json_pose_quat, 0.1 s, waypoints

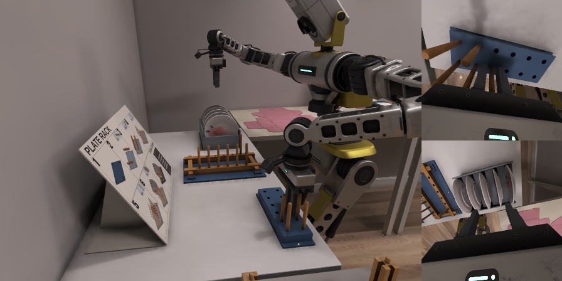R 381 -330 282, 0 0 -100, -9 -100 0, 58. L 323 347 45, 0 0 -100, -8 -100 0, 21. Base. Camera 627 855 447, -16 -92 -35, -98 19 -3
{"right": {"position": [0.381, -0.330, 0.282], "rotation": [0.001, -0.999, 0.044, -0.001], "gripper": 0.058}, "left": {"position": [0.323, 0.347, 0.045], "rotation": [0.000, -0.999, 0.041, 0.002], "gripper": 0.021}, "base": [0.000, 0.000, 0.000]}

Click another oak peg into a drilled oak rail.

{"right": {"rotation": [0.003, -0.999, 0.037, -0.001]}, "left": {"position": [0.323, 0.347, 0.044], "rotation": [0.001, -0.999, 0.041, -0.003]}}
